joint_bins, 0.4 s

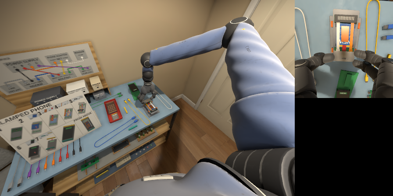R joints 104 36 -116 112 -69 4 59, 698 -174 75, -1 0 -100, -26 97 1, 49, tips 0 -36 161, 15 36 163, -15 35 163. Torso joints 677. Base. Head -15 45. Camera 136 -26 695, 68 -17 -71, -25 -97 0

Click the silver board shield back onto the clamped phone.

125 128 127 127 130 125 127 57 128 127 128 128 128 128 128 129 128 128 128 128 128 128 128
